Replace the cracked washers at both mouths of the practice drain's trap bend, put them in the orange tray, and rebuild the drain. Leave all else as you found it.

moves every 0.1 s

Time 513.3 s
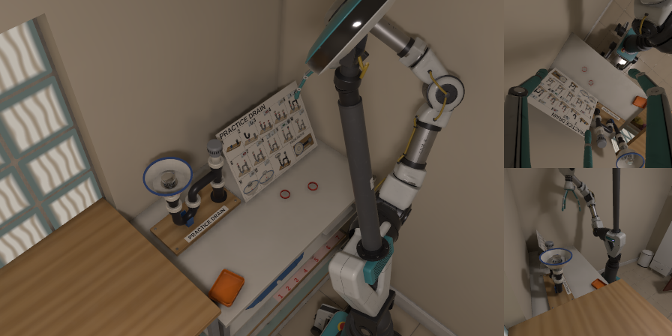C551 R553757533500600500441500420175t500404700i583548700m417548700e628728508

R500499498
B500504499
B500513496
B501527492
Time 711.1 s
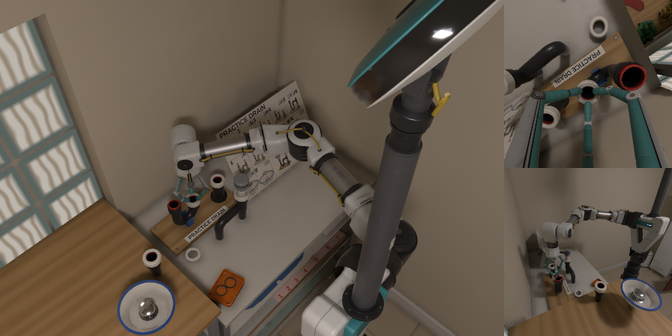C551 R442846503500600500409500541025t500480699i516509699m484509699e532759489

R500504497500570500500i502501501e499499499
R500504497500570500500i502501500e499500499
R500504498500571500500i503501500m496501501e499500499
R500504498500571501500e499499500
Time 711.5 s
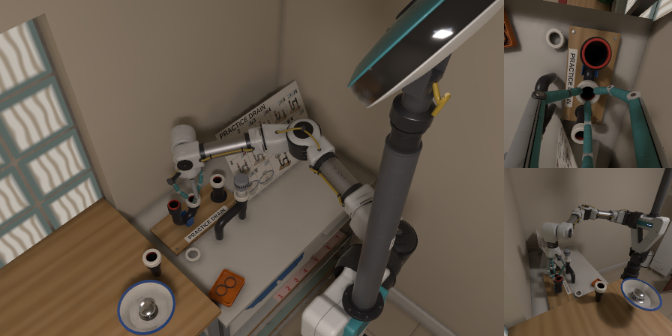C551 R442846502500600500469500595027t500480700i518510699m483509700e532757489

R500504498500571501500i501500500e499499500
R500504498500570501500i499500500m497501501e498496499
R500504499500570500500e498497498
R500504499500570500500m497501501e497497498
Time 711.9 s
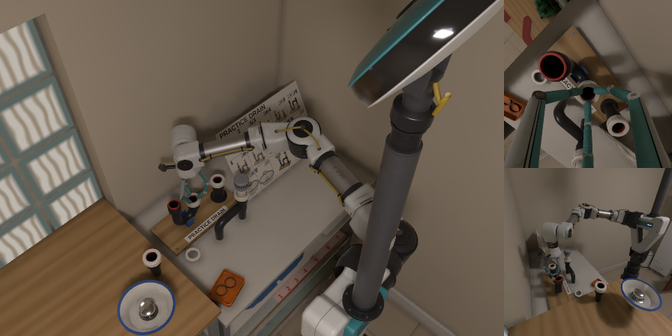C551 R442846502500600500549500587027t500481700i518510699m482510700e531755488

R500503499500567500500e497497498
R500499498500548500500t500499500
R500494498
R500492498m498501501
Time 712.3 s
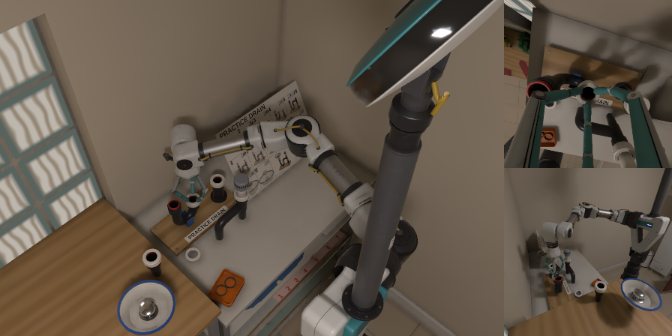C551 R442845502500600500585500552029t500480700i517510699m480511700e531753488

R500492498500499500500
R501495498500478500500m502500499
R501498499500456500500m502499499
R500500499500439500500m502499499e501509501
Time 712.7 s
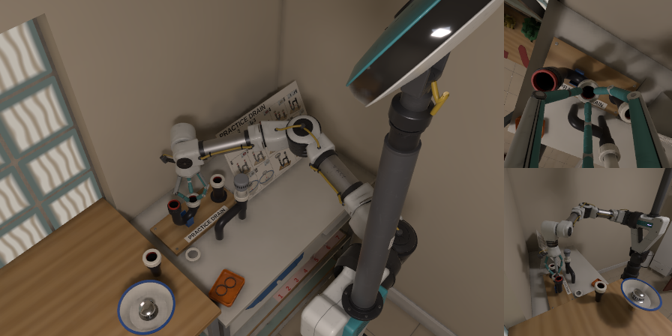C551 R442844502500600499565500576028t500480700i517510699m482510700e532754488

R500499499501433500500
R500499498500431500500e500506500
R501499498500431500500
R500499499500431500500
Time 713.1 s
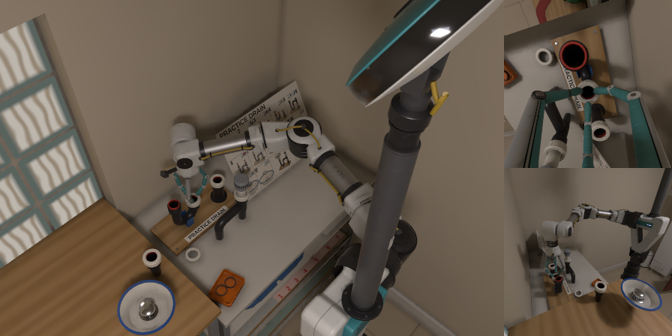C551 R442844502500600500488500599028t500480700i517510699m482510699e532755489

R500499499500431500500e500506500
R500499499500431500500
R500498499500431500500
R501499498500431500500e499506500
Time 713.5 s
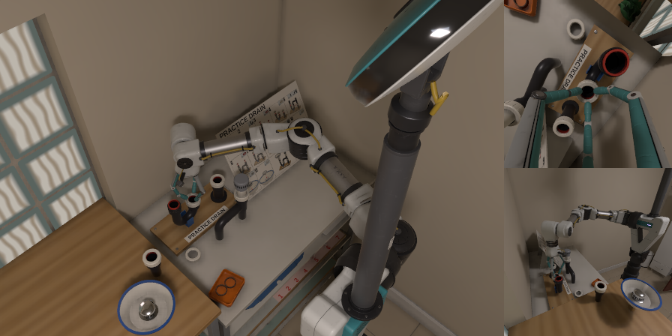C551 R442844502500600500419500558028t500480700i517510699m482510699e532757489

R501499499500431500500
R500499498500431500500
R500499498500431500500e498504499
R500499499501431500500
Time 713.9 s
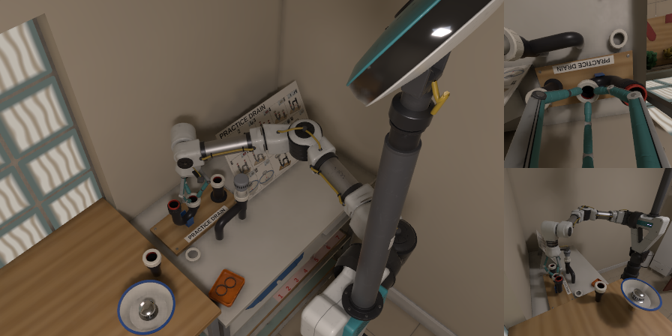C551 R442844502500600499402500479028t500480700i517510699m482510699e533759489

R500499499501431500500
R500499498500431500500e500506500
R500499498500431500500
R500498498500431500500e497502499
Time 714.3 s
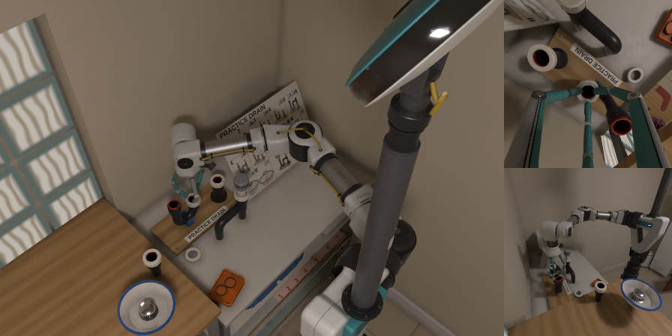C551 R442844502500600500450499413028t500480700i517510699m482510699e533760490

R500498498500431500500
R501498498501431500500
R501500498501431500500e499504500
R500499499501431500500
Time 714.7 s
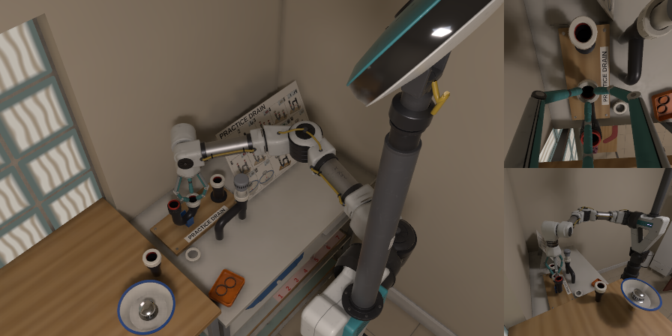C551 R442844502500600500531500405028t500480700i517510699m482510699e533761490

R500498499500431500500
R500498498500430500500e498504500
R500500499500434500500
R500505499500454500500
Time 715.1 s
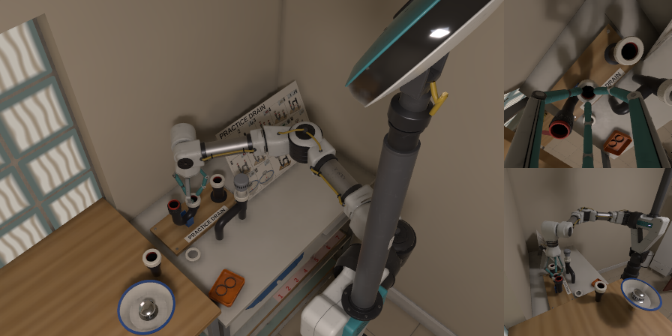C551 R442844502500600500590500456028t500480700i517510699m482510699e533762490

R500509499500476500500
R501508498
R501505498500502500500
R501504498500522500500e498501499
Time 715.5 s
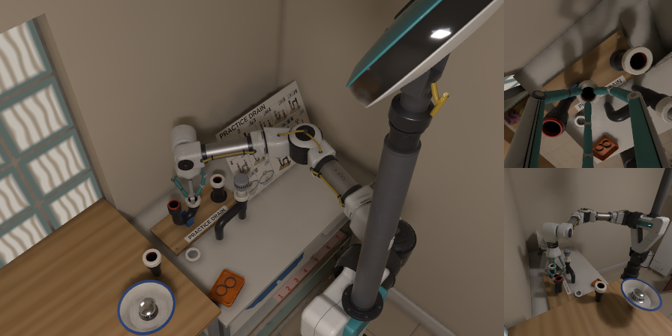C551 R442846502500600500594500466027t500480700i518510699m483510699e533763490

R500504498500544500500e498501499
R500504499500559499500e498501498
R500504499500565499500e497502498
R501504499500567500500e497499499
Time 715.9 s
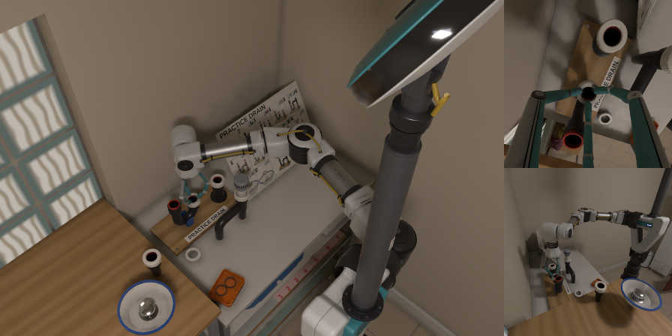C551 R442846502500600500552500415027t500480699i518510699m483510699e533763489

R501504498500567500500m500499501
R501504498500567500500i498501501
R501504498499567500500t500501500i498501501
R501504498499567500500e498502500
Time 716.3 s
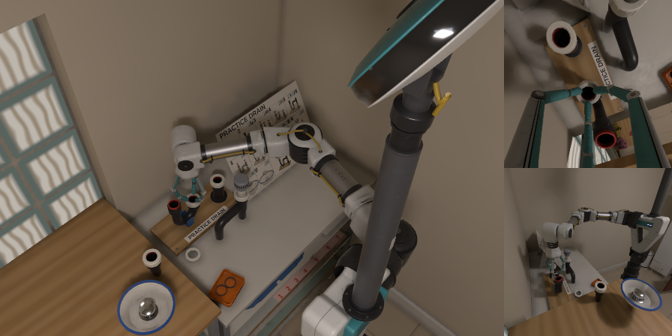C551 R442846502500600500476500403027t500480700i518508699m483510700e533762489

R501504499499567500500e497498499
R500504498500567500500
R500504498500567500500i498503501
R500504499500568500500i497506501
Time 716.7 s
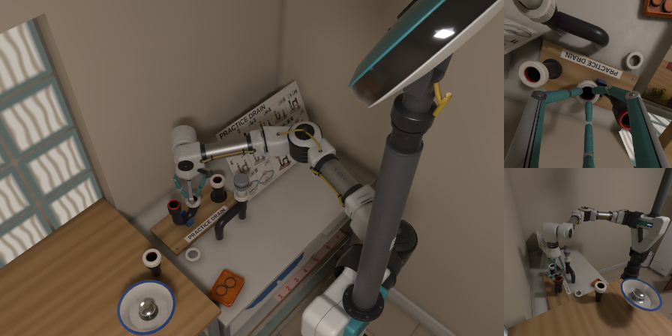C551 R442846502499600500414500449024t500481699i517506699m485512699e533761489

R501504499500568500500m498498501e498501500
R501504500500568499500i499507501m496496501e497498498
R501504499500567500500t500499500e496497499
R500504498499567500500i502505500m494497500
